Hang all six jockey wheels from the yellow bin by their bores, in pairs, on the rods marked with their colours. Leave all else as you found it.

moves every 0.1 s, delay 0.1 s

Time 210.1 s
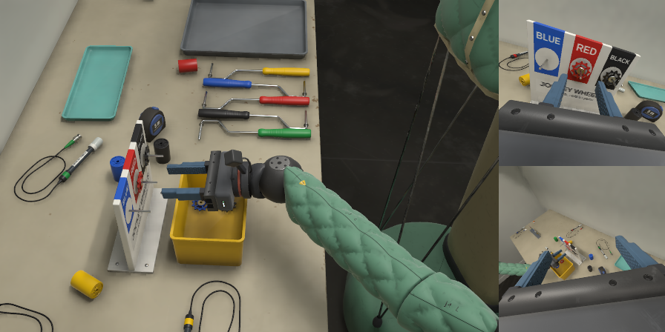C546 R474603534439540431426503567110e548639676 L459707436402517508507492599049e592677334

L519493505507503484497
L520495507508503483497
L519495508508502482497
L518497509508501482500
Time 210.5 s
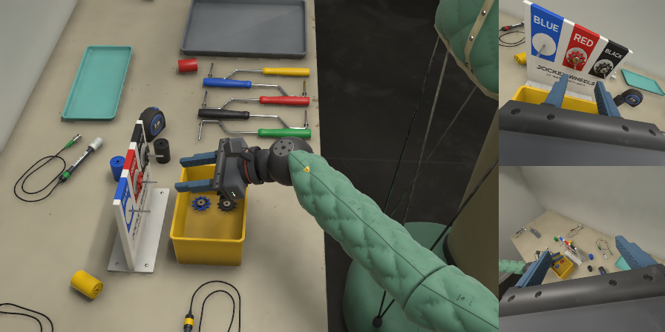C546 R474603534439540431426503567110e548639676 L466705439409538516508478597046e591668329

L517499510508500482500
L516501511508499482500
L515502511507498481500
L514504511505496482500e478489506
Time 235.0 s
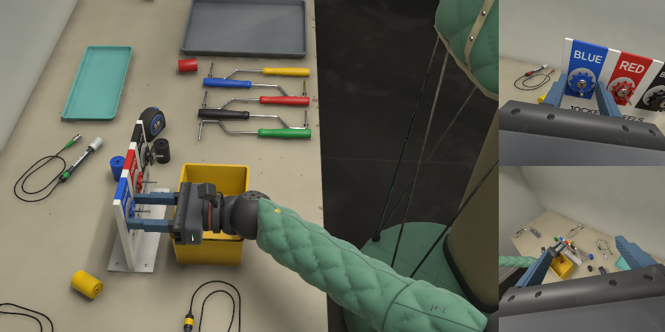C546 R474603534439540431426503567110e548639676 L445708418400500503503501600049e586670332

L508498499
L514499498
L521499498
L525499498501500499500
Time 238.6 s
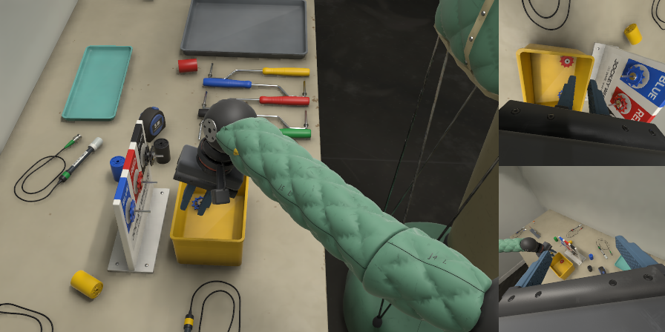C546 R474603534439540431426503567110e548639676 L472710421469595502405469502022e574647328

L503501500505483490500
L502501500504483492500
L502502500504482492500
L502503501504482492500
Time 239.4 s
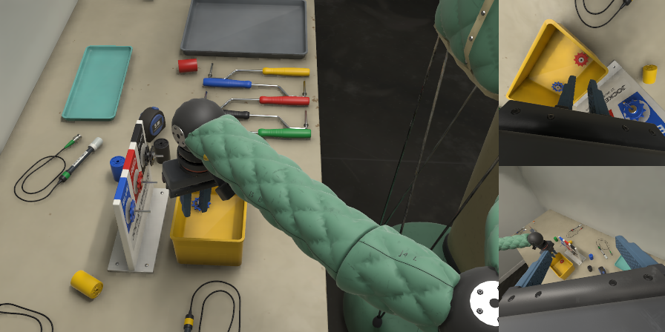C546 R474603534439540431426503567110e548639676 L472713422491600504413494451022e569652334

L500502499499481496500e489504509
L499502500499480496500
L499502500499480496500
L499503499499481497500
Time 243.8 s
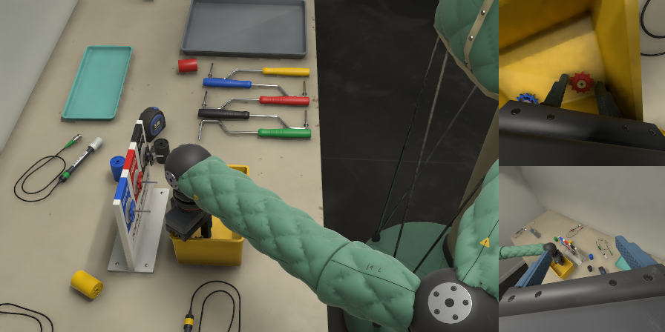C546 R474603534439540431426503567110e548639676 L472743425500600499443500418047e566666343

L501499500500500501460
L501499500500500501460
L502499499500500500460
L501498499500500500490
L501497499500500500490
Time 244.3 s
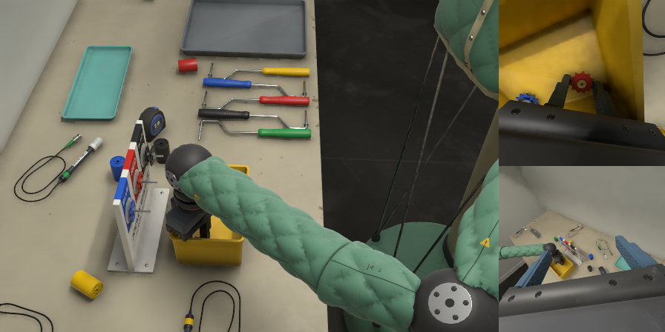C546 R474603534439540431426503567110e548639676 L472743425500600499443499418040e566666342

L501492500500500500490
L501485500
L501475499
L501466499
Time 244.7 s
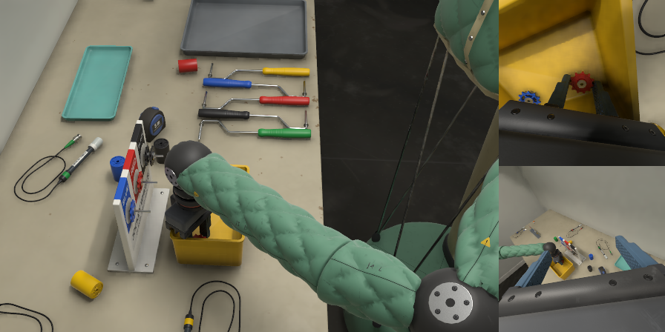C546 R474603534439540431426503567110e548639676 L472739425500600499443499418040e566664342

L501458499e493483496
L501453500e492481496
L502460500e493485497
L502470500e494489499
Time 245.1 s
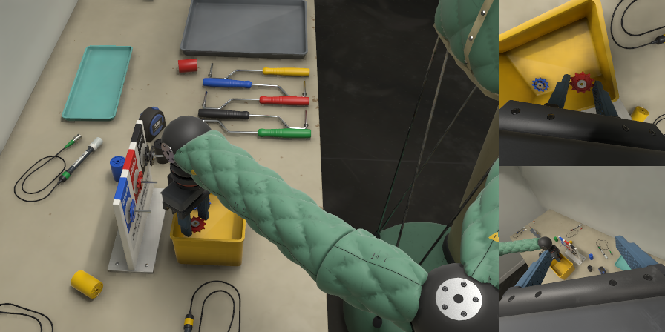C546 R474603534439540431426503567110e548639676 L472722425499600499443499418040e564657339

L501483499e495495501
hold
hold
hold
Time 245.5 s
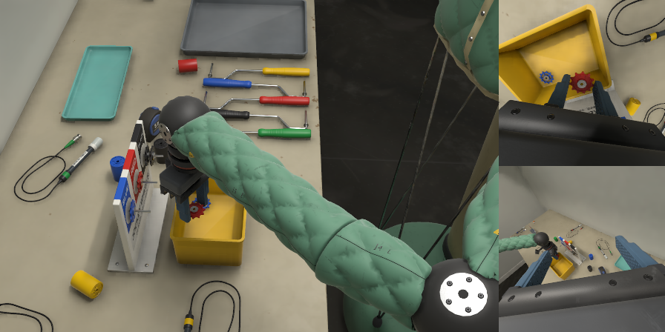C546 R474604534439540431426503567110e548639676 L472716425500600499443499418040e564655338

L501497500500507502500
L500496500500515504500
L500495500500519505500
L500495500501520505500
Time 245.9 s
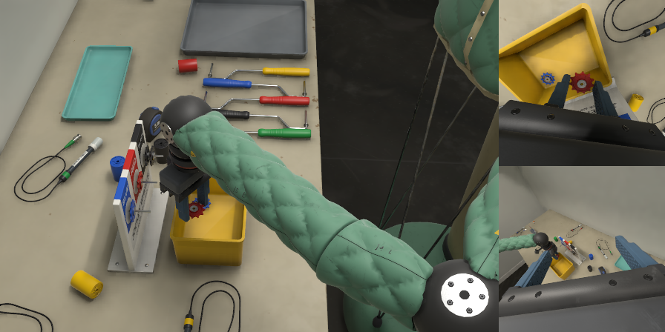C546 R474603534439540431426503567110e548639676 L472716425495600500430496429040e565654337

L500495500501520505500
L499495501500520506500
L499495501500519506500
L500495501500519505500
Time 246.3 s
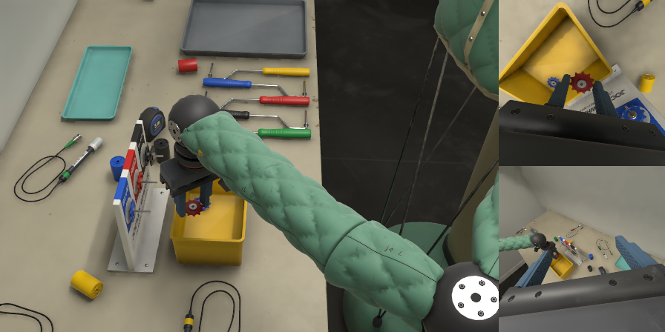C546 R474603534439540431426503567110e548639676 L471714426489599502415491448040e567652335

L500495500499519506500
L499494501498518507500e501493497
L499494501498518508500
L499494501498518508500
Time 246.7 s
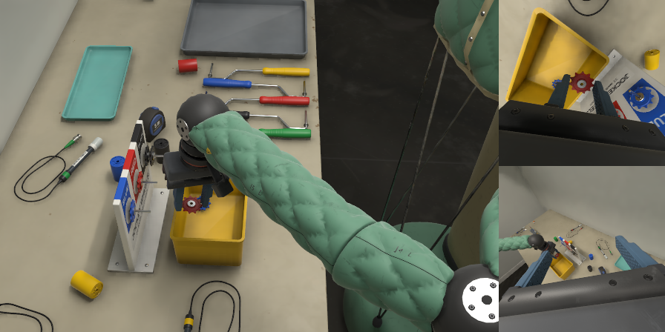C546 R474603534439540431426503567110e548639676 L470713426481598504405483473040e569649333

L500496501497518508500
L499495502497518508500
L500495503497518508500
L499495502496518509500
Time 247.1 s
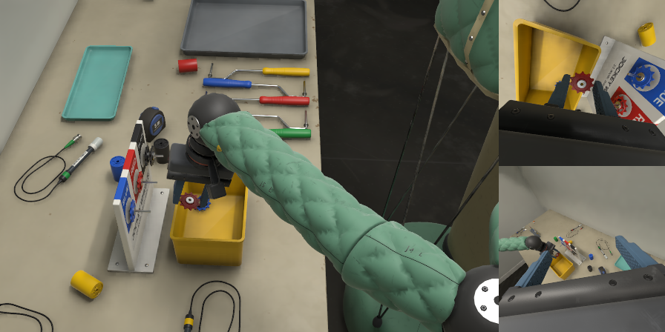C546 R474603534439540431426503567110e548639676 L470711427471596506404471499040e571648331

L499496502496517510500
L499496502496517510500
L499496502495516510500
L498496503495516510500
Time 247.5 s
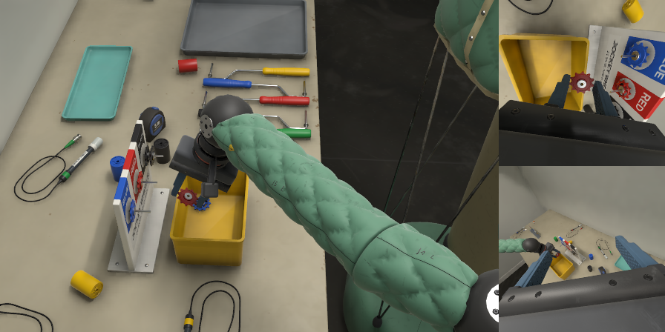C546 R474603534439540431426503567110e548639676 L469710428460591508412460525040e574647329

L498496504494516511500
L498497503494515512500
L499497503493515512500
L499497503493515512500
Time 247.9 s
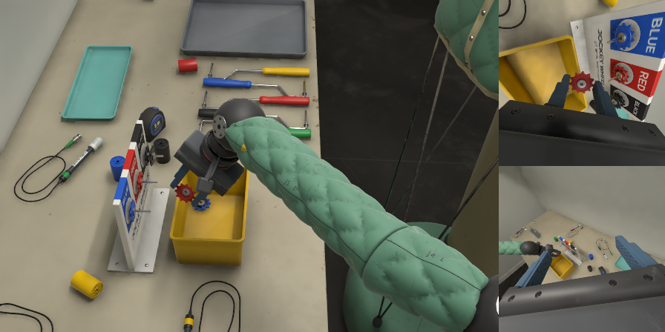C546 R474604534439540431426503567110e548639676 L467709430449585511427450547040e576647327

L498497504493514512500e501499499
L498498503492513513500e501499499
L498497503492513513500
L498498504491513513500
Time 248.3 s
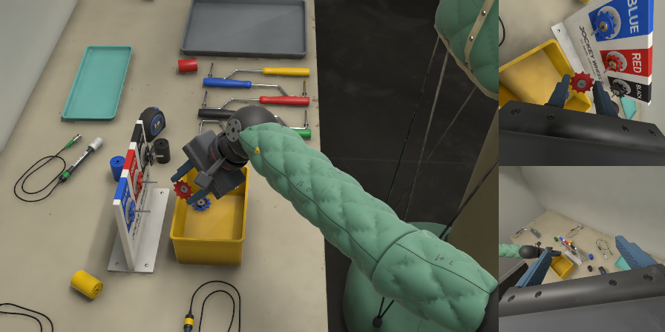C546 R474603534439540431426503567110e548639676 L466708431437577513448446566040e578646326

L498499504491511513500
L498498503490511514500
L497498503490510515500
L497499502490509515500
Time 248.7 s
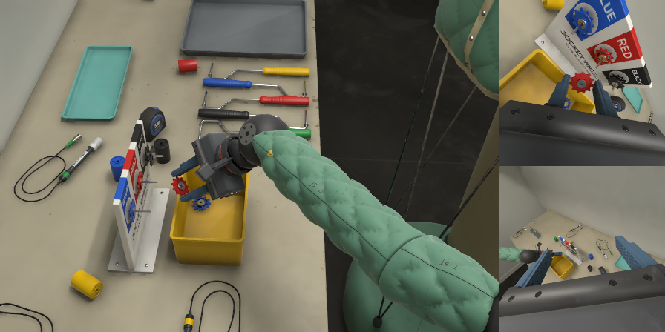C546 R474603534439540431426503567110e548639676 L465708433426566514470449580040e580648326

L498500503490508515500
L497499502489507516500
L497499502489506516500
L497498501489504516500
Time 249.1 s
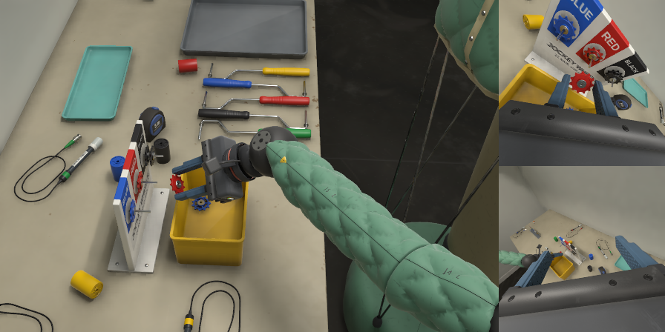C546 R474603534439540431426503567110e548639676 L463708434415551514490458590040e582654327

L497499501489503516500
L497499502488503517500
L497500501488502516500
L498499500489500516500
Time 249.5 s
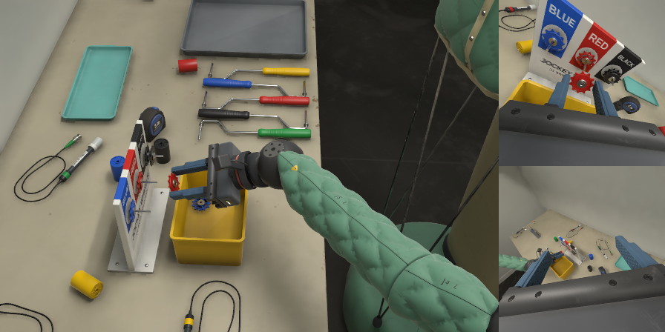C546 R474603534439540431426503567110e548639676 L461708435406532511502473596040e583661329

L498498499489499516500
L498499499488498517500e496517510
L498498500488498517500
L498498501489498516500
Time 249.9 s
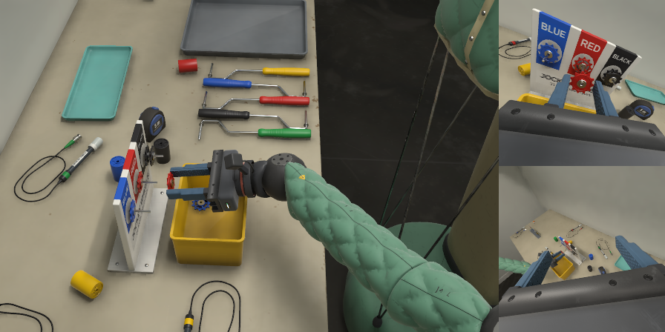C546 R474603534439540431426503567110e548639676 L460708435401512506505490599040e583668333

L496498499493499511500
L494498499
L495499499499500502500
hold
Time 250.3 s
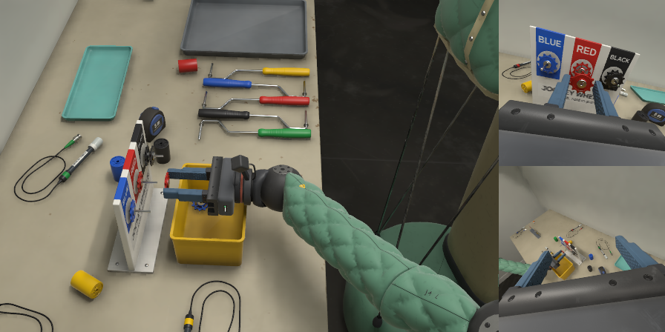C546 R474603534439540431426503567110e548639676 L457708435400500505505500600040e582671335

hold
hold
L498498500500500499500
L495498500
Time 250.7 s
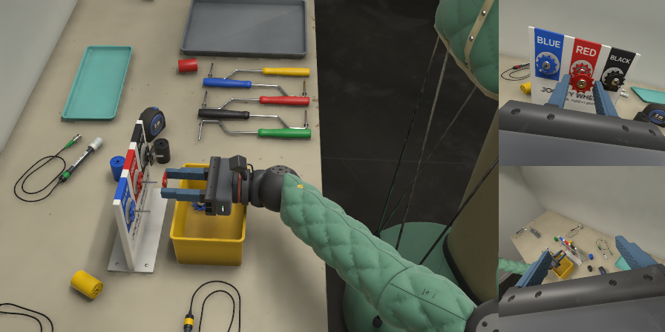C546 R474603534439540431426503567110e548639676 L457708435400500504504500600040e582671335

L494498500
L494499499
L493499499
L490499500
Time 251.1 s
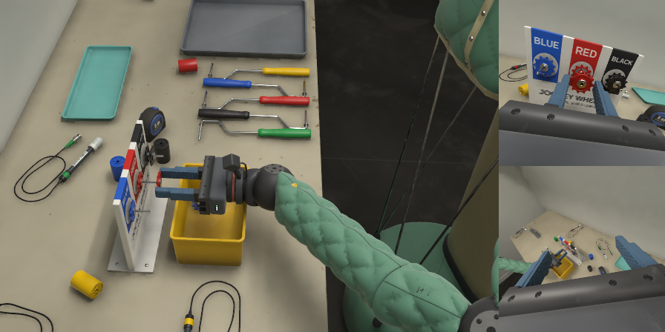C546 R474603534439540431426503567110e548639676 L453708435400500505505500600040e580671336

L487499500
L486499500
L491498500
hold
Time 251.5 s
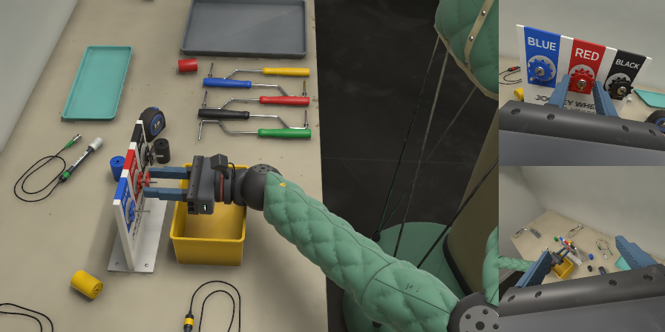C546 R474604534439540431426503567110e548639676 L448708436400500504504500600040e577671338

hold
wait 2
L501499499500500500510
L501499499500500500509
hold
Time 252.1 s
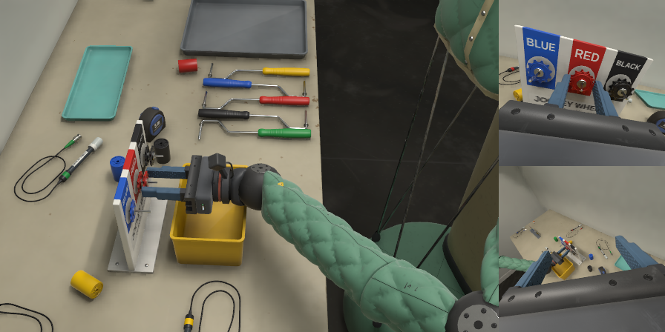C546 R474603534439540431426503567110e548639676 L448708436400500505505500600040e577671338

hold
L502498499
L507498499
L514499499e502499498
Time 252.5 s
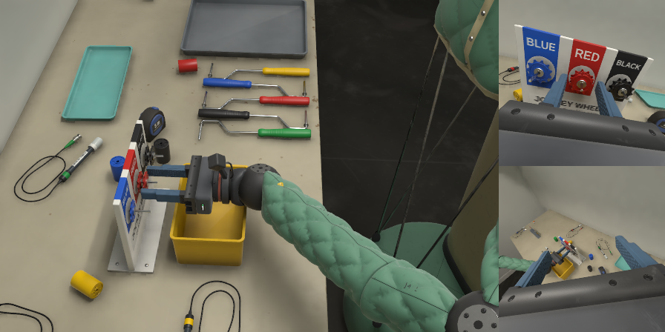C546 R474604534439540431426503567110e548639676 L448708436400500505505500600049e578671337

L521499499
L525498499501500499500
L520499499504501495500
L514499500508502491500
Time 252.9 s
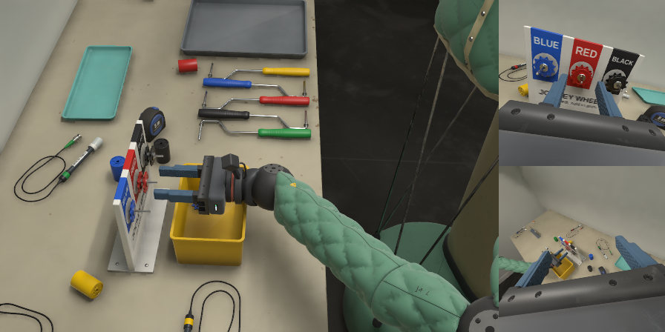C546 R474603534439540431426503567110e548639676 L457708435400502505504499600049e582670334

L508499502510503488500
L507500502512503486500
L507499501513504485500
L507499502513504484494e498480492
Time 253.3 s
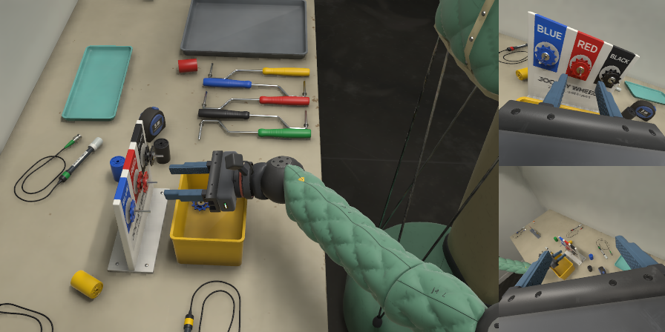C546 R474604534439540431426503567110e548639676 L460708436402518510507483598049e584665331

L508498502512502484500e495479493
L509498502511500485484e493481495
L510499503511498484500e492483496
L509498503511497483490
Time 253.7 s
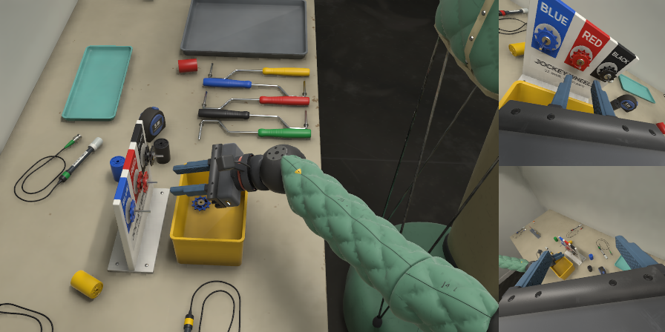C546 R474604534439540431426503567110e548639676 L463708437408537517503465594033e583657328

L508499503510497483500
L508500504510497483500
L508499504510494484500
L508499504509492484500
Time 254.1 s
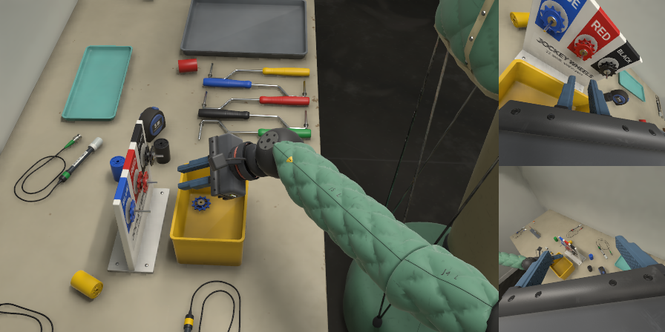C546 R474604534439540431426503567110e548639676 L466709439418555519488452587023e580651327

L508500504508491484500
L507499504508491484500
L507500504508490484500
L507500504507489485500
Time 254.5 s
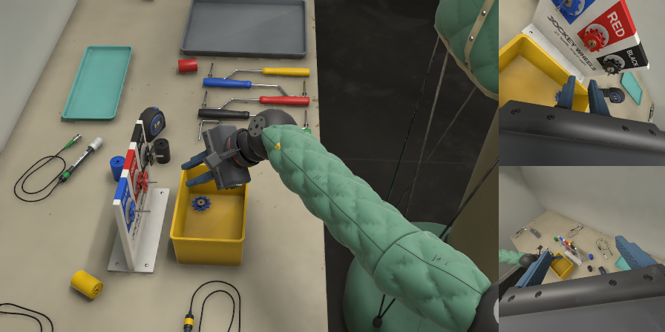C546 R474603534439540431426503567110e548639676 L468709441430569517466447578023e575648328

L507500504506487485500
L506500505506487486500
L506500505506486486500
L506500504505486486500
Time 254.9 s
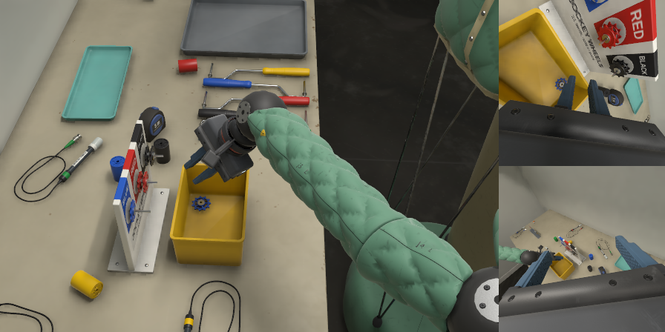C546 R474604534439540431426503567110e548639676 L470709443443581513443449564023e570648332

L505500505505485487500
L505501504505485488500
L505501504504484489500
L504501504504484489500e484503513
